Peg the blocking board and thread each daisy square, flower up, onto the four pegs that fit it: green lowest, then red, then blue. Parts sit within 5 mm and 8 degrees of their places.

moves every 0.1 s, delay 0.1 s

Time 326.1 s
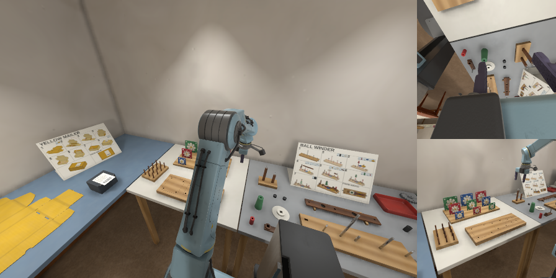C530 R543621404500600500534500594072e506540338

hold
R500501500
Re501497502
Re501492503
Re502489504
Re502488505
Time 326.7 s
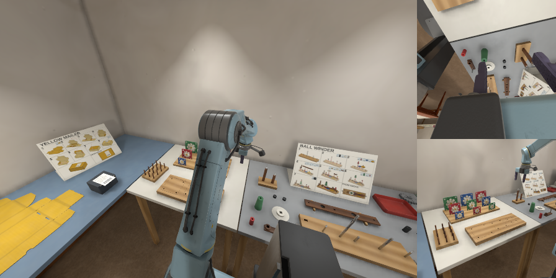C530 R543623404500600500534500594072e506541338

Re502487506
Re502486506
Re503487506
Re502488505
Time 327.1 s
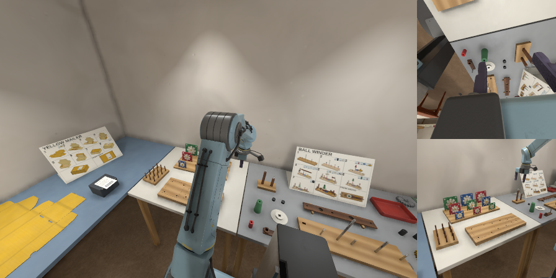C530 R543631404500600500534500594072e507543341

R500500500e502491504
R500499500e501494503
Re500497501
hold
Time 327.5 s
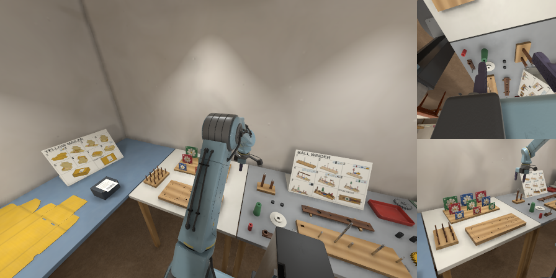C530 R543636404500600500534500594072e508544343

hold
hold
B502500500
B512500500
B525500500
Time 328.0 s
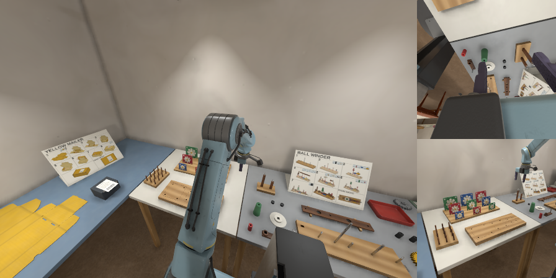C530 R543636404500600500534500594072e508544343

B534500500
B532500500
B517500500
hold
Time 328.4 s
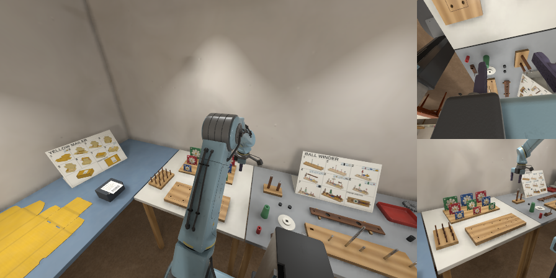C530 R543636404500600500534500594072e509544343

hold
hold
hold
hold
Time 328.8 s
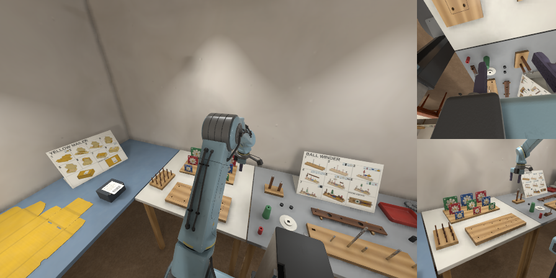C530 R543636404500600500534500594072e508544343

hold
hold
R484503503499503500460
R466507506498507501460
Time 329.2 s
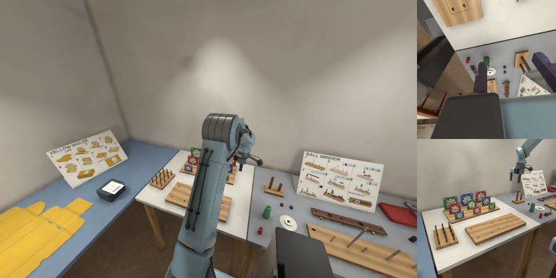C530 R543636404500600500535500594072e508544343

R450510510498511501460
R445511511498514500460
R440512512498516499471
R439514512498518498500
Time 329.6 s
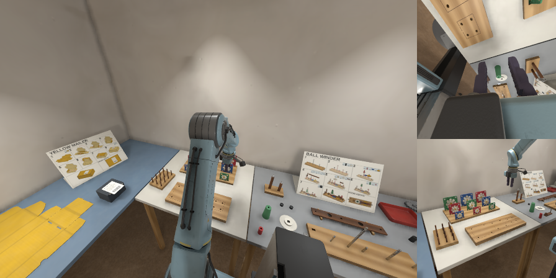C530 R521641408499600497551503586028e498544346

R439515513498520498500
R439516513498522497500
R440516513499523496500
R440517513500524495500
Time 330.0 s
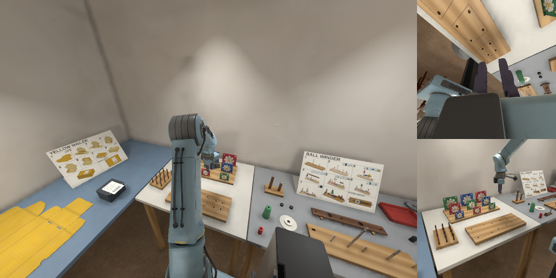C530 R494647413502600494575503566020e482548351

R441518514500524496500
R441518514501525496500
R441519514502525496500
R441520513502524497500
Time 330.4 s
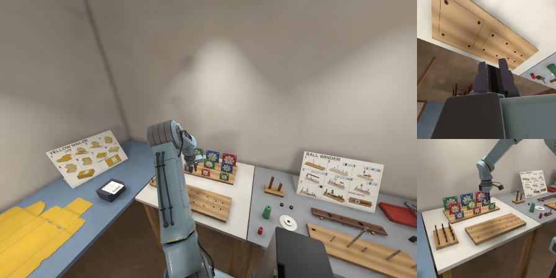C530 R468655419506600493594496534020e462556356

R441522514502524498500
R443522514503523498500
R442522513503521500500
R441523513504520501500
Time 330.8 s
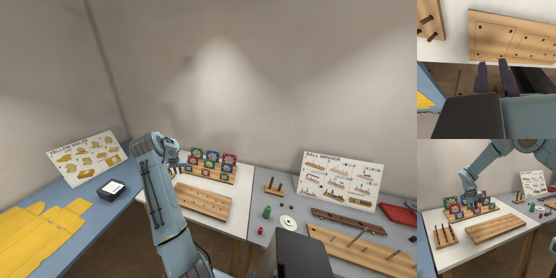C530 R442664425508600494600492499020e444569359

R442524514504518502500
R444525513504516504500
R452524511503513504500
R462521508503510504500
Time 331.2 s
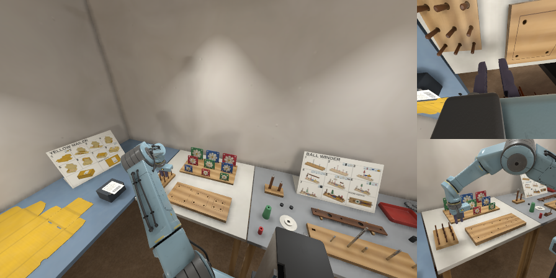C530 R417675431503600498596497473020e431585360

R479516505
R495511503
R501505501
R501502500
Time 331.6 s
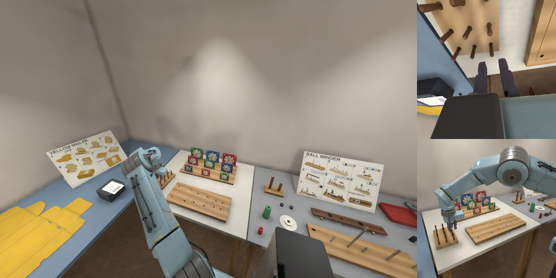C530 R409681432500600500594500466020e427594362

hold
hold
hold
hold
R502509499
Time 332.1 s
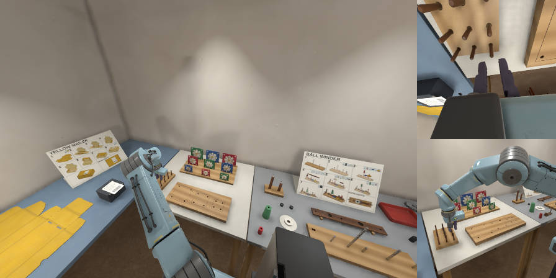C530 R410682432500600500594500467020e427594362

R503519499
R503522499
R502520499e496513502
R502515498
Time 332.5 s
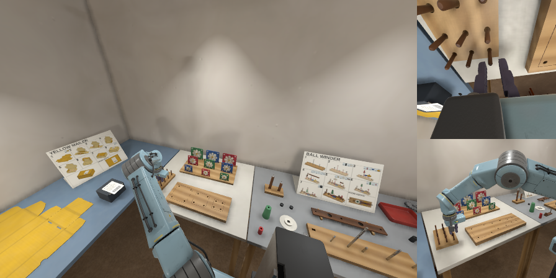C530 R411688432500600500594500467020e427597363

R501510499
R501504500
hold
R500500500
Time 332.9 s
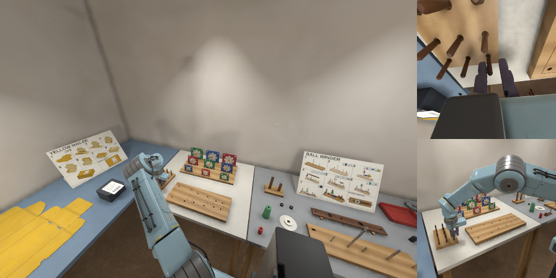C530 R411693432500600500594500467020e426600363

hold
R500500500500501500480
R500500500
hold
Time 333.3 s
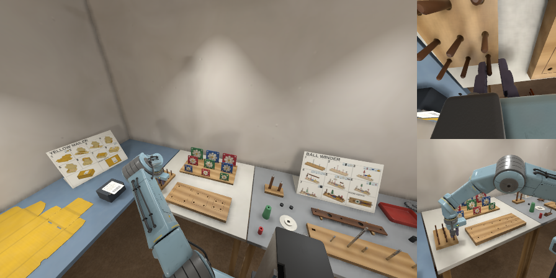C530 R411693432500600500594500466017e426600363

hold
hold
hold
R500499500
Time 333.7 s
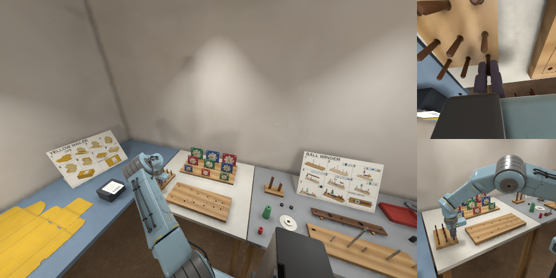C530 R411693432500600500594500466006e426600363

R500492500
R500483500
R502472500
R505464499
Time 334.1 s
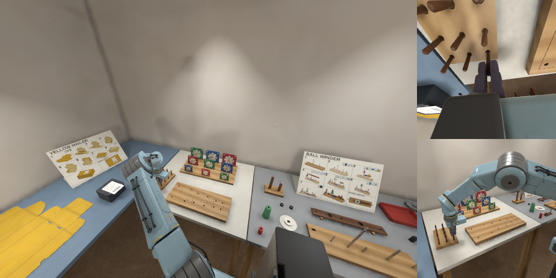C530 R411688431500600500594500466006e426598363

R518463494
R532469489
R543482485
R549493483
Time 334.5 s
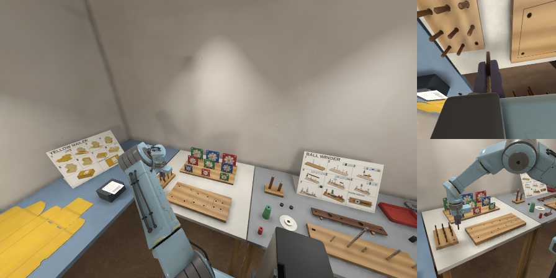C530 R421673428500600501594500466006e430583359

R550499483
R550500483
R551500483
R551499483
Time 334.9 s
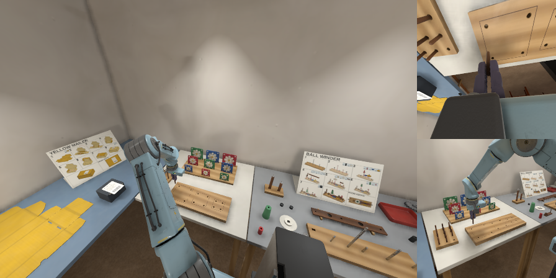C530 R443673421500600501594500466006e439571358

R551499482
R551500482
R551500483
R551500483
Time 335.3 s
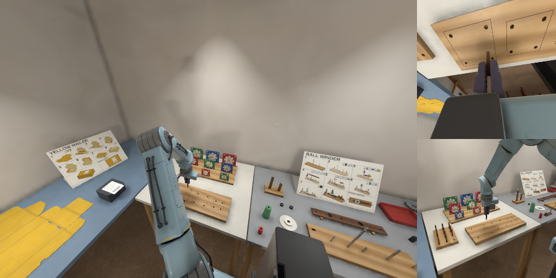C530 R466673413500600500594500466006e452563358

R551500483
R551500483
R551499483
R551499483e531494501
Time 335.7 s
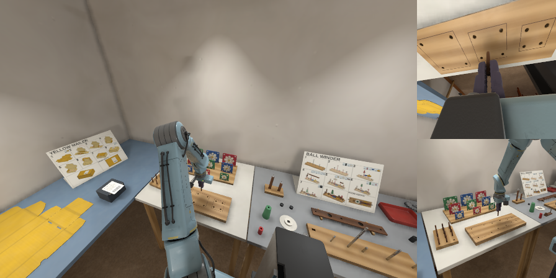C530 R489673406500600500594500466006e466558359

R550500483
R550502483
R547511484
R539521486
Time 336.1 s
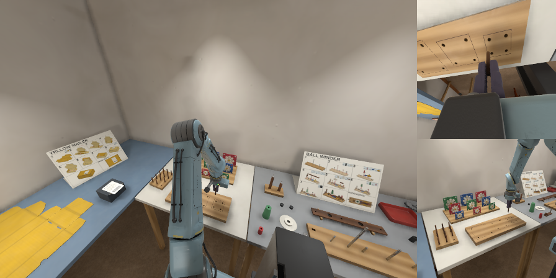C530 R511673399500600500594500466006e481556360

R523525492
R509524497
R501515500
R500505500
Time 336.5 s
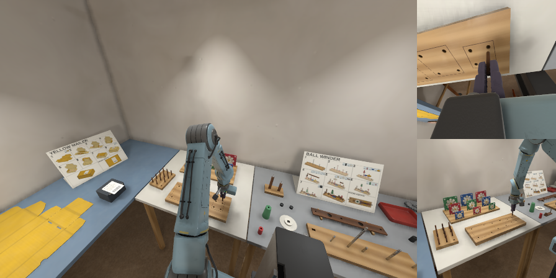C530 R519684395500600500594500466006e492561364

hold
hold
hold
R500501500500499500500
R500504500
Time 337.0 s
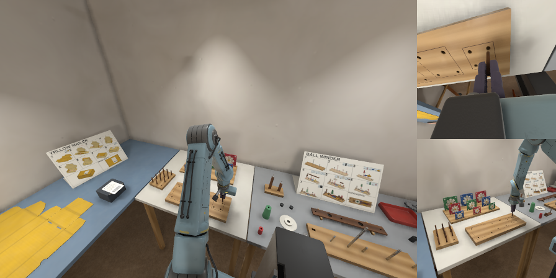C530 R519684395500600500594500466006e493562365

R500505500
R501506500
R501506500
R500506500
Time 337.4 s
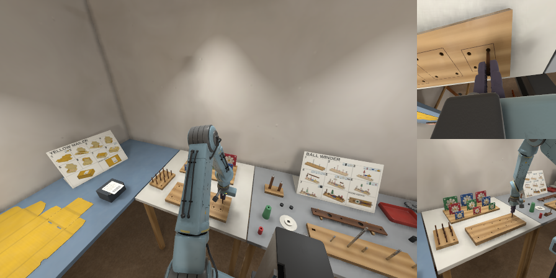C530 R519686395500600500594500467006e494564366

R500505500
R500505500
R500506500
R500506500
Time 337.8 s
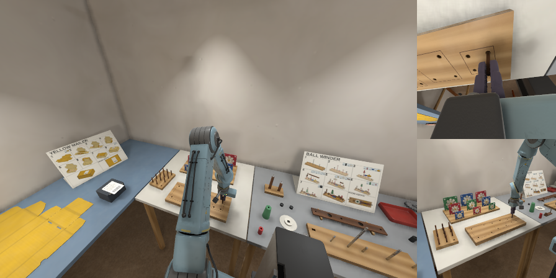C530 R519689395500600500594500467006e495565367

R500506500
R500505500
R500505500
R500505500
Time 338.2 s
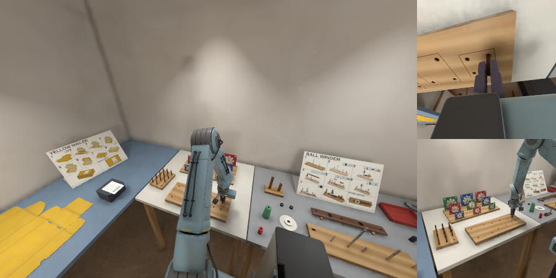C530 R519691395500600500594500467006e496567368

hold
R500501500
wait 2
R500501500499500500514
hold
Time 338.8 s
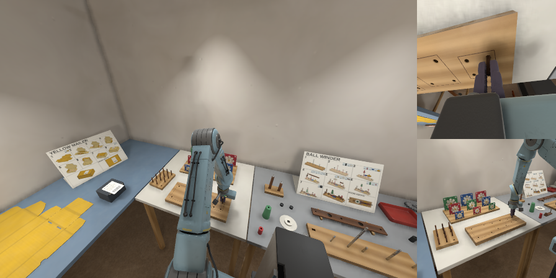C530 R519692396500600500594500467006e496568369

R500500500500500500500
hold
R500497500
R498488500
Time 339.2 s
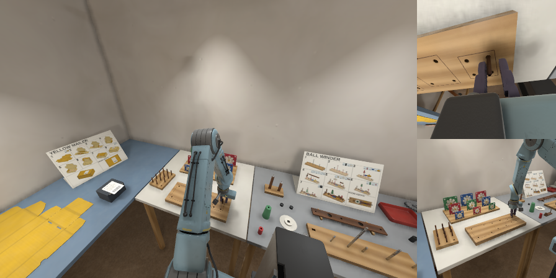C530 R519692396500600500594500467021e496568369

R496477501
R492465504
R484462508
R471472513
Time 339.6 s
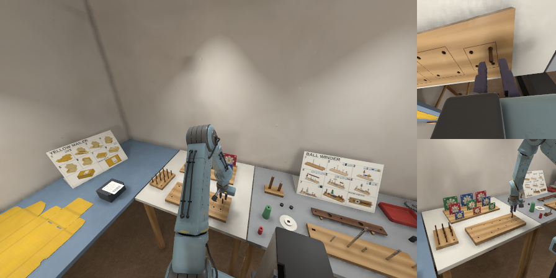C530 R518683396500600500594500467021e491562364

R460486518
R454496520
R452500520
R453500520
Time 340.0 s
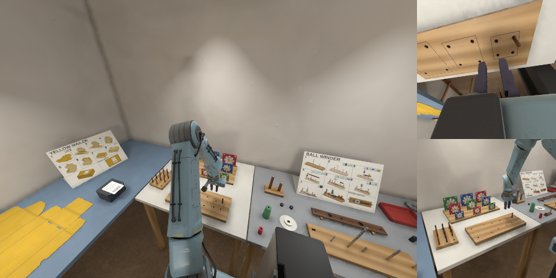C530 R502675403500600500594500467021e477558361

R454500521
R454500520
R453500520
R454500520
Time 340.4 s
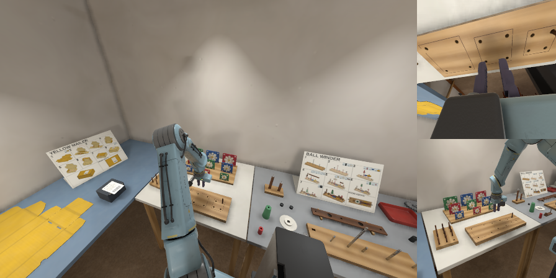C530 R481675412500600500594500467021e462563362

R454501520
R453500521
R454500520
R454500520
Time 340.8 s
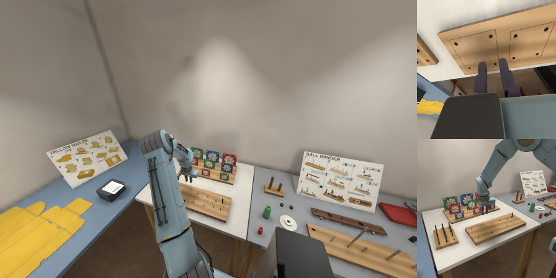C530 R460675421500600500594500467021e450569362

R453500521
R453500521
R455500520
R454500520
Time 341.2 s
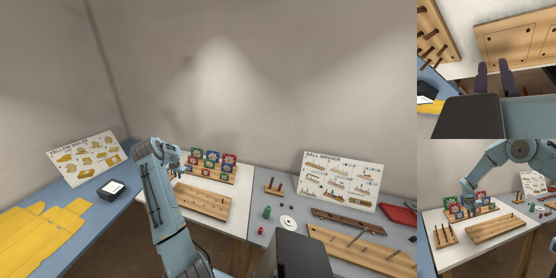C530 R440675430500600499594499467021e440578363

R454502520
R457509519
R464516516
R478520509
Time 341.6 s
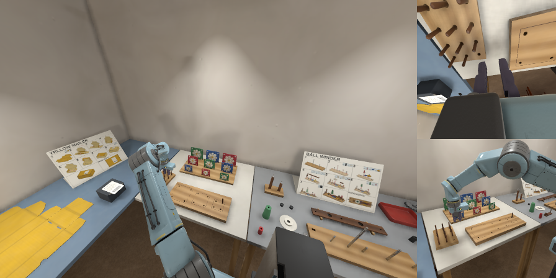C530 R420676438500600499594499467021e434592365

R492520504
R499512501
hold
R500500500
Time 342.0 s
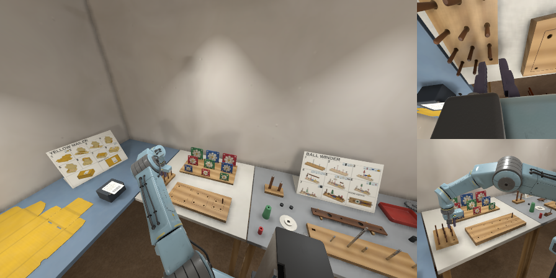C530 R414684440500600499594500467021e432601368

hold
hold
hold
R501506500
R501512501
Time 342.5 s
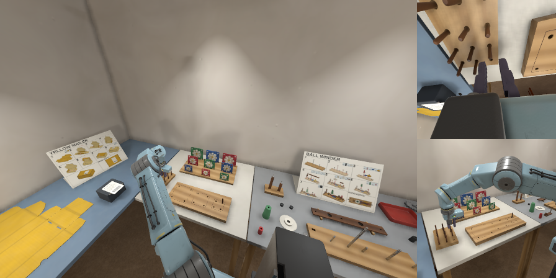C530 R414684441500600500594500467021e432601368

R501517500
R501519499
R502516499
R502510500
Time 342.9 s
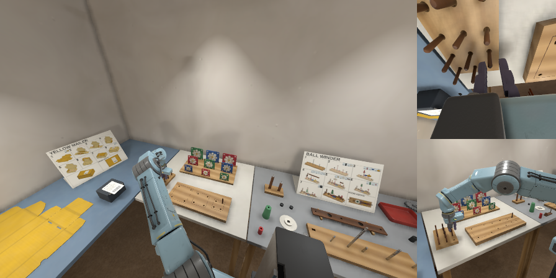C530 R415690441500600500594500467021e432605369

hold
hold
R500500500
hold
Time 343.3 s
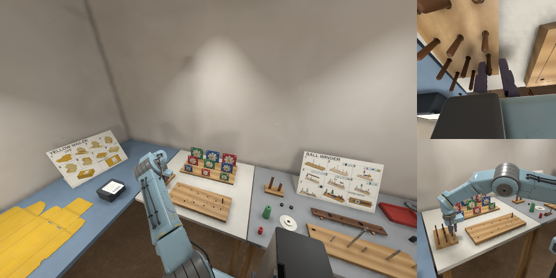C530 R415693440500600500594500467021e432607369

R500500500500500500479
hold
hold
hold
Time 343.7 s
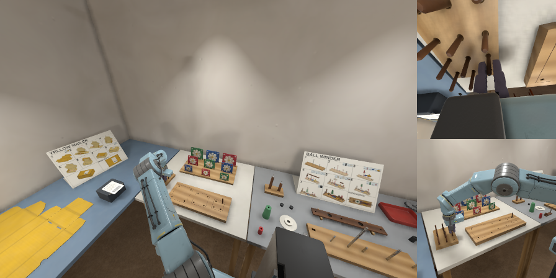C530 R415693440500600500594500467008e432607369

hold
hold
R500499500
R500493500
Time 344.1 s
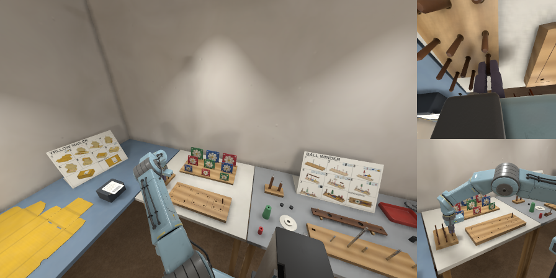C530 R415693440500600500594500467006e432607369

R501484500
R502472499e497482493
R504463497e498474491
R516463490
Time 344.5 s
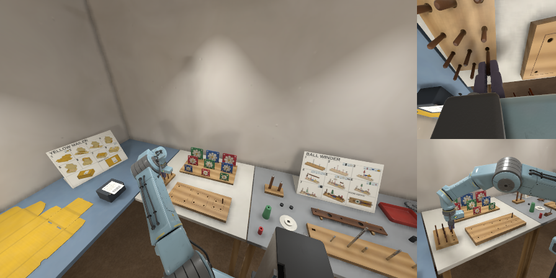C530 R416684440500600500594500467006e432602368

R531469484
R541481478
R545493475
R547500473
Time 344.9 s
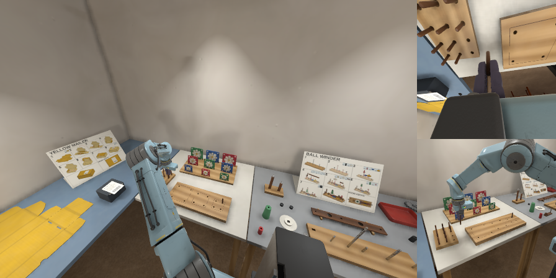C530 R430673433500600500594500467006e435584363

R548500473
R547500473
R548499474
R547499474
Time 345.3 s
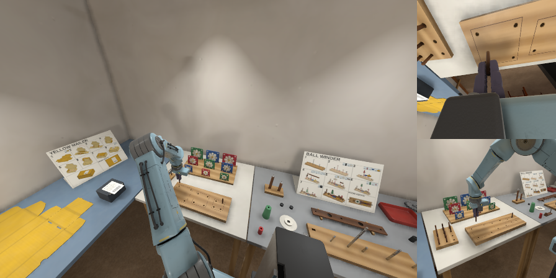C530 R450673421500600500594500467006e443571359

R547500473
R547500474
R548500474
R547499474
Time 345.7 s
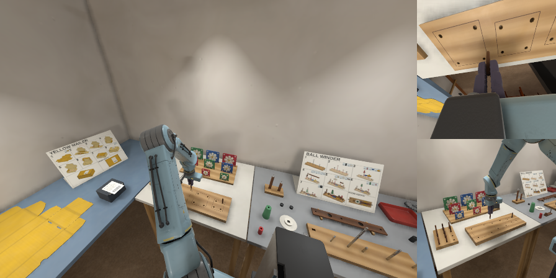C530 R472673410500600500594500467006e455561358

R546500474
R547500474
R548500474
R548499473
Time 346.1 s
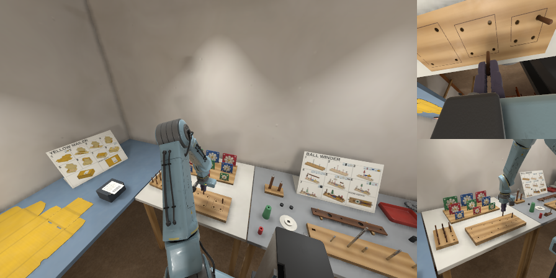C530 R493673398500600500594500467006e469555357

R546501474
R542511476
R536521480
R522525488
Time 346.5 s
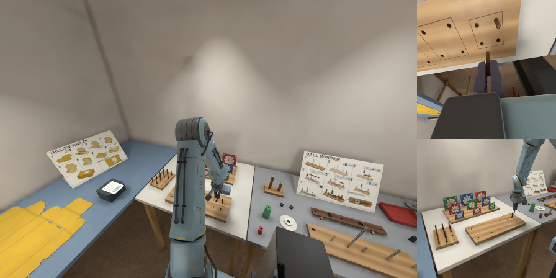C530 R512676387500600500594500467006e486553357

R509524495
R501515499
hold
R500500500
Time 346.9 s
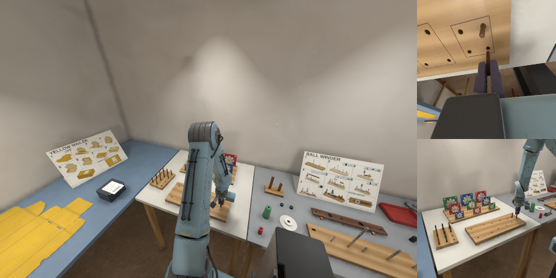C530 R516684385500600500594500467006e495558361

hold
hold
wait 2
R500503500
R500505500
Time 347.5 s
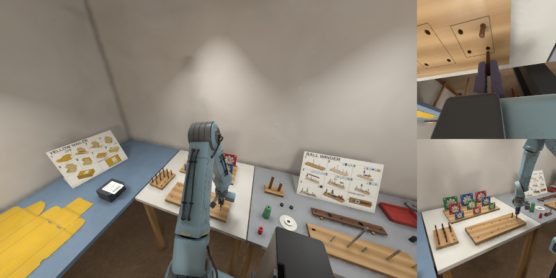C530 R516684385500600500594500467006e495558361

R500506500
R500506500
R500505500
R500505500
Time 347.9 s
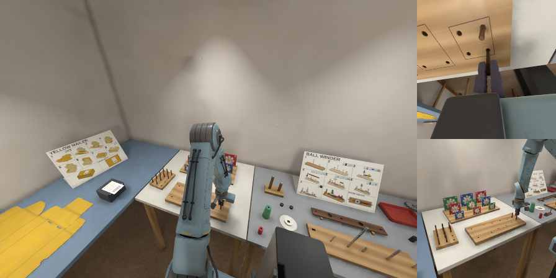C530 R516686385500600500594500467006e496560362

R500506500
R500506500
R500505500
R500506500
